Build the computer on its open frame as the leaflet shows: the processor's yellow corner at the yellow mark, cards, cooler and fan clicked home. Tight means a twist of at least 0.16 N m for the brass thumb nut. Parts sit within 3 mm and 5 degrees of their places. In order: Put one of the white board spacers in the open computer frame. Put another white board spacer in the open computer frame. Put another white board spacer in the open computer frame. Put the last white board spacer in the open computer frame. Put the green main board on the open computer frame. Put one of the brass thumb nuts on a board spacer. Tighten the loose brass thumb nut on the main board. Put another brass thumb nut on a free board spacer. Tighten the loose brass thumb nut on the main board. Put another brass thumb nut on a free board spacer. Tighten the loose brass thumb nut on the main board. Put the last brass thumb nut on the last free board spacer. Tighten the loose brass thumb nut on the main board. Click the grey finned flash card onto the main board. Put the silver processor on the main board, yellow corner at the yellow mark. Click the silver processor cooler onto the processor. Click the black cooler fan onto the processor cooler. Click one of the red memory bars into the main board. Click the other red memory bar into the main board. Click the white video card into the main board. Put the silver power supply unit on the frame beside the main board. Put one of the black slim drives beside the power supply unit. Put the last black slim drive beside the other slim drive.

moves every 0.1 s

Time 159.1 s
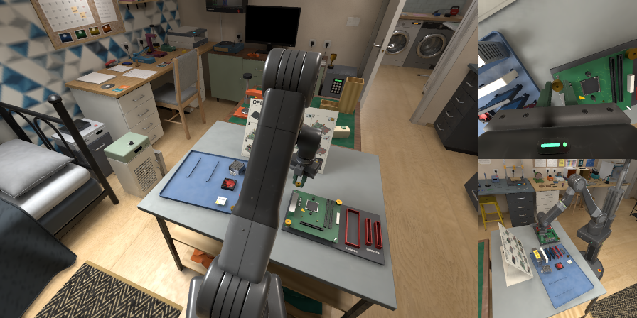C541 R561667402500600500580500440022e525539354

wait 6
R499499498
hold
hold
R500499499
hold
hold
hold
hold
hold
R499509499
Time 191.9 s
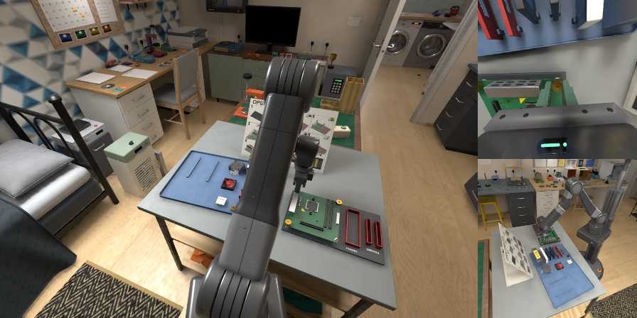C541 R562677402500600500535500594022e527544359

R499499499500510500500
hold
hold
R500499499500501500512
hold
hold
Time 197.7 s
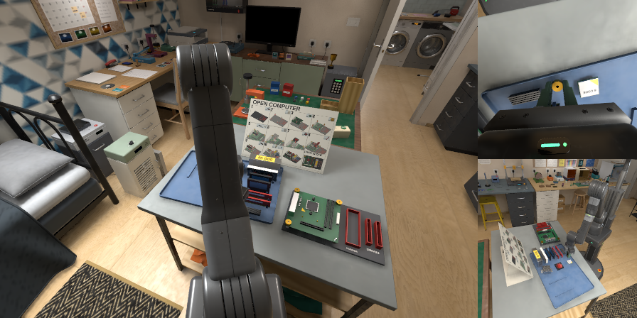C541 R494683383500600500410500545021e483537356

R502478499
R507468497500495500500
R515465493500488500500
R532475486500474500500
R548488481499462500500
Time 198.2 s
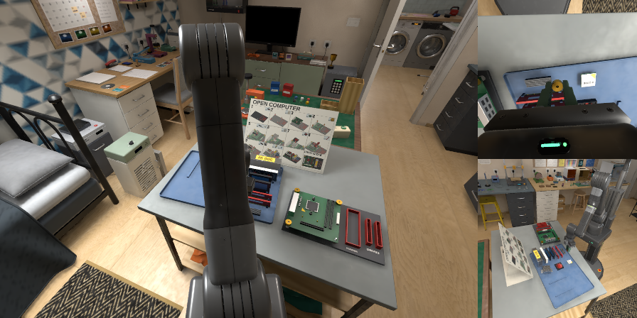C541 R502669380500600501403500525021e491526343

R556496478499456499500
R558499477500454499500
R558500476500454499500
R558500476500454499500
R557499476500454499500
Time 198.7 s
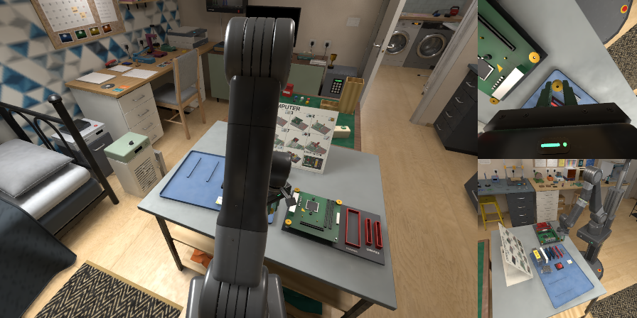C541 R532668368499600500418500443021e510524339

R557499477500454499500
R558500477500453499500
R558500477500453499500
R557500476500454499500
R555500477500456499500
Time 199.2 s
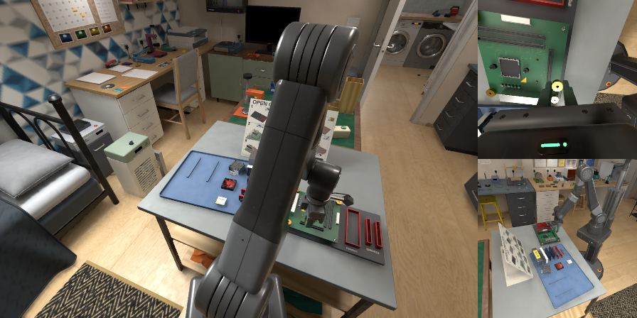C541 R563667356499600500491500400021e529526333

R549500480500461499500
R541499484500466499500
R531499487499474499500
R522500490499482499500
R512500495500490499500
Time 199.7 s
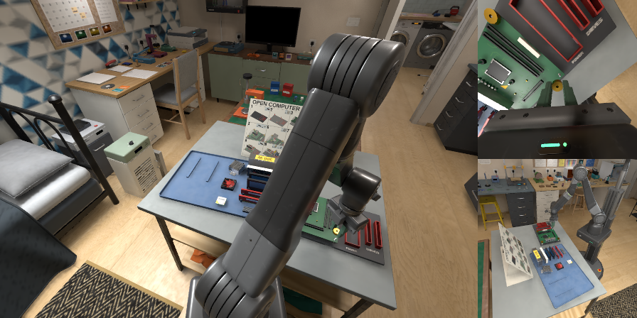C541 R584667347500600500546500411021e541528329

hold
hold
hold
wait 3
R498499500
hold
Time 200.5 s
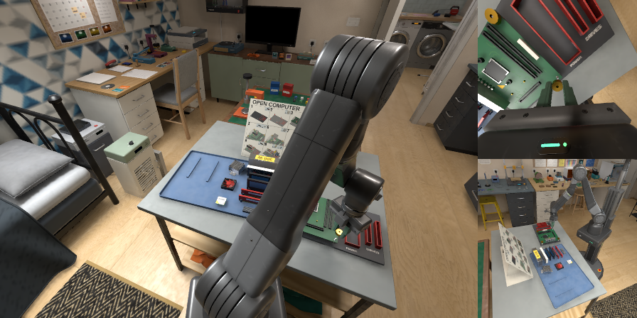C541 R585668347500600500548500412021e542529329

hold
hold
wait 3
R500509499
R500518499
R500517499
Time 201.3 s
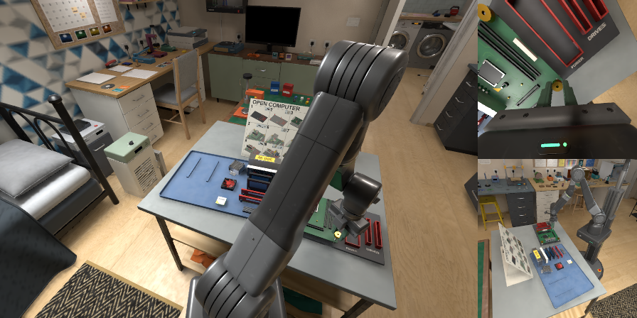C541 R585673347500600500548500412021e544531331

R499511499
R499508499
R499508500
hold
hold
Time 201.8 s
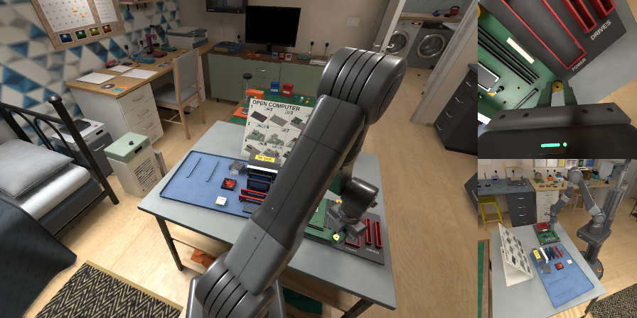C541 R585676347500600500548500412021e547534333

R499501500500524500500
R499500500500548500500
R499500500500558500500
R499500500501559500500
R499500500501559500500
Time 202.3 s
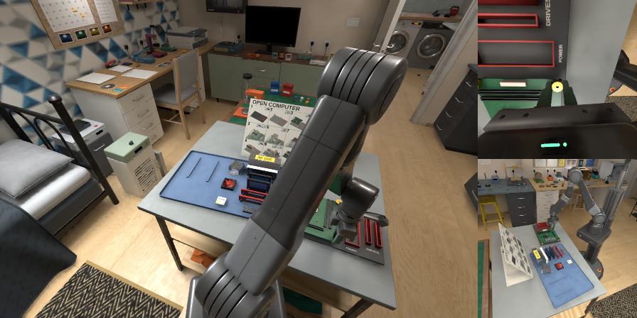C541 R585676347500600500460500408021e547534333

R499500500500559500500
R499500500500559500500
R499500500500559500500
R499500500500558500500
R499500500500558500500
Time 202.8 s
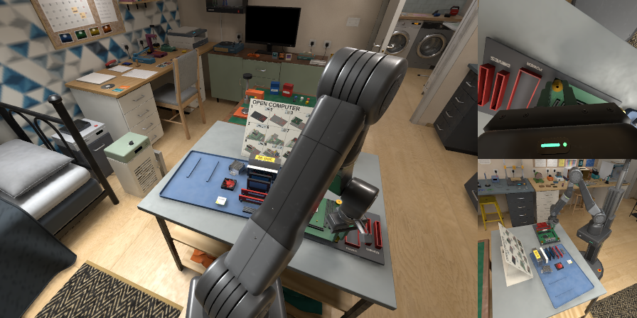C541 R585676347500600500400500494021e547534333

R499500500500559500500
R499500500500559500500
R499500500500558500500
R499500500500558500500
R500500500500559500500
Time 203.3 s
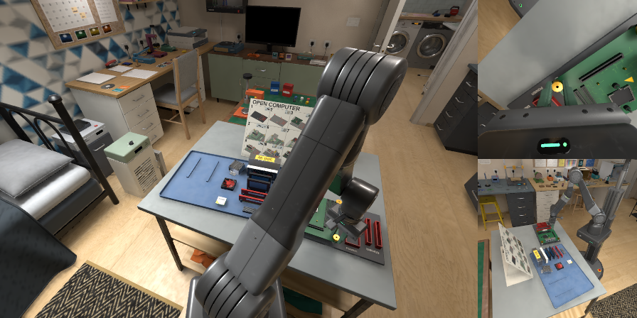C541 R585676347500600500450500587021e547534333

R500500500500559500500
R500500500500558499500
R500500500500558499500
R500500500500558499500
R500500500500559499500
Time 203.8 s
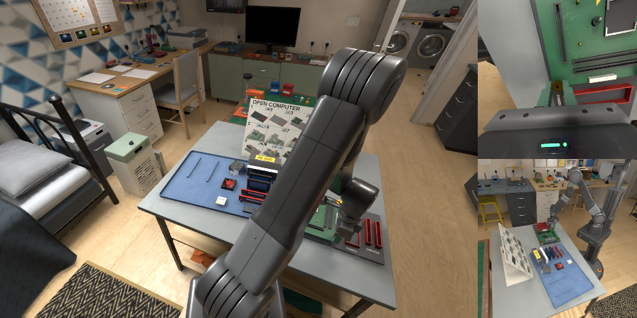C541 R585676347500600500555500583021e547534333

R500499500500559500500
R500499500500558500500
R500499500500558499500
R500499500500559499500
R500499500500559499500
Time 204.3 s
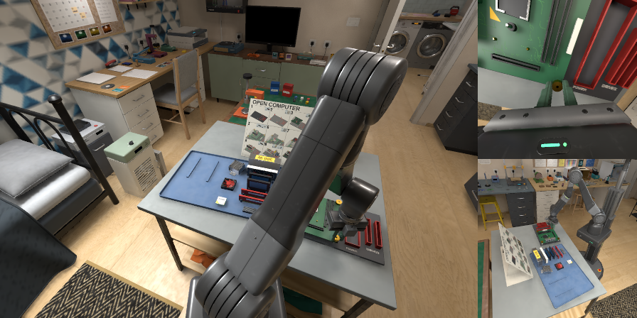C541 R585676347500600500599500487021e547534333

R500499500500554499500
R499499500500533500500
R499499500500512500500
hold
hold
R499499500500500500510
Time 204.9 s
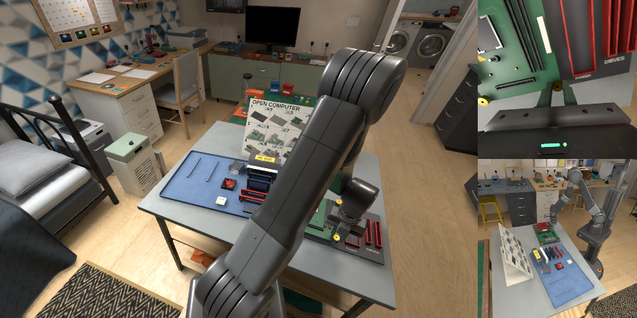C541 R585676347500600500586500449021e547534333

R499499500500500500508
hold
hold
R499500499500496500500
R499500499500475500500
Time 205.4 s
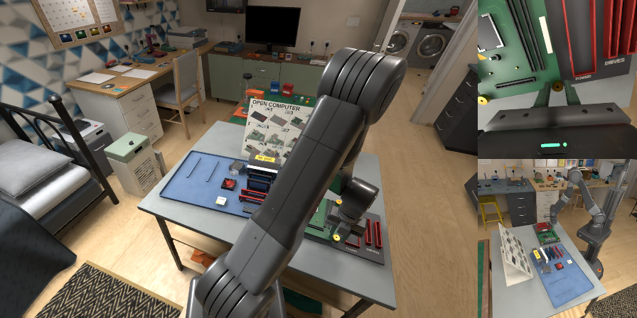C541 R585676347500600500589500455029e547534334

R499499499500453500500
R499499499500444500500
R499499499501442500500
R500500500501442500500
R500500500500442500500
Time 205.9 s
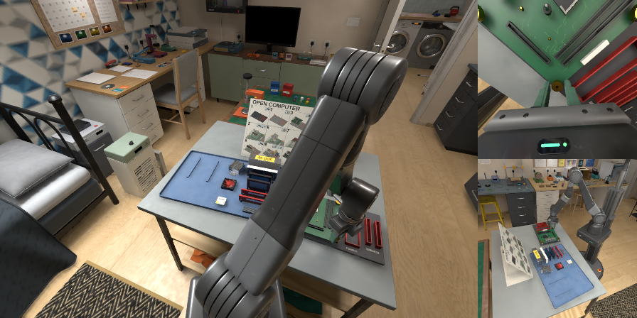C541 R585676347500600500589500546029e547534333

R499499499500441500500
R499499499500441500500
R499499499500442500500
R499500500500442500500
R499499500500441500500
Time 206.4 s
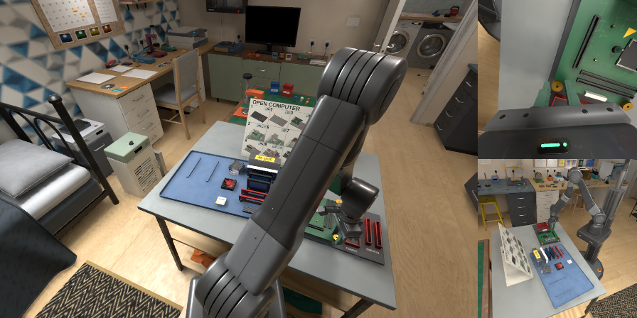C541 R585676347500600500487500599029e547534333

R499499499500441500500
R499499499500442500500
R500500500500442500500
R500500500500441500500
R499499499500441500500
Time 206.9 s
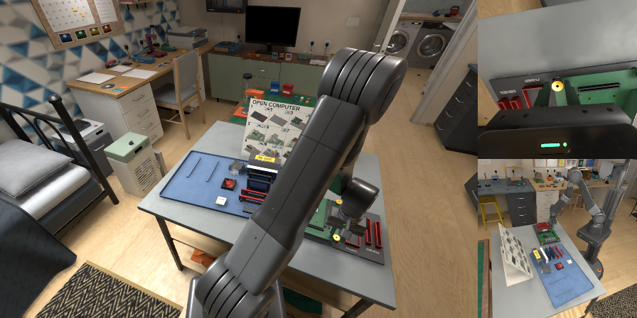C541 R585676347500600500405500532029e547534333

R499499499500442500500
R499499500500442500500
R499500500500441500500
R499499499500441500500
R499499499500442500500
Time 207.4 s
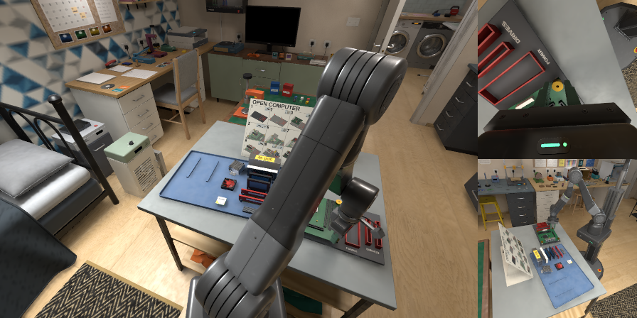C541 R585676347500600499429499430029e547534333

R499499499501442500500
R499500500501441500500
R500500500500442500500
R500499500500442500500
R499499499500445500500
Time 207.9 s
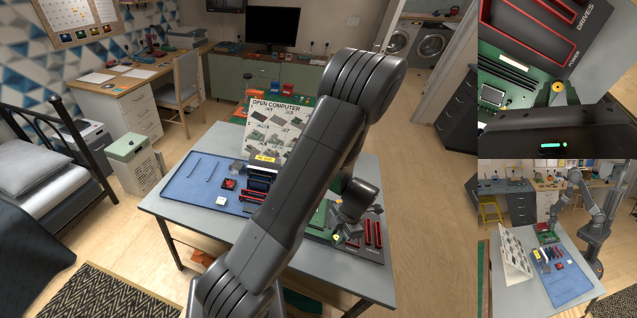C541 R585676347500600500530500405029e547534333

R499499499500466500500
R499500500500488500500
hold
R499499499
R499499499501501500472
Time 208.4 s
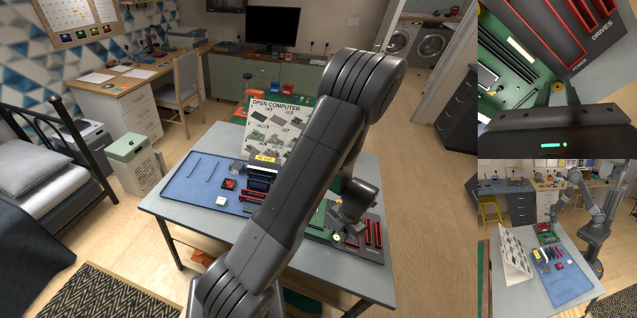C541 R585676347500600500549500413029e547534334

hold
hold
hold
hold
hold
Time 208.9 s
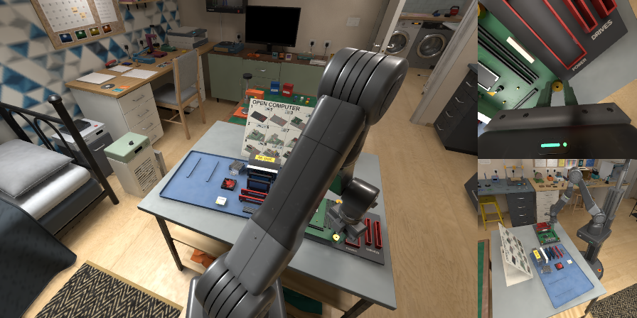C541 R585676347499600500548500412022e547534333

R499499500500504499500
R499499500500524499500
R499499500500547500500
R499499500500557500500
R499499500500558500500
